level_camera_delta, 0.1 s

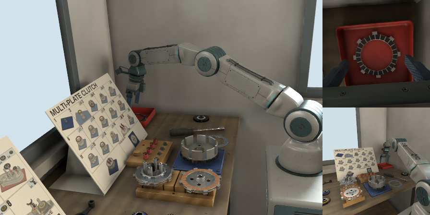R -158 510 1399, -19 98 5, 25 0 97, 110. Base. Camera 1402, -2 35 94, 100 6 0

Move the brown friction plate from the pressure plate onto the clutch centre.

R550488485498500494500 B500500500
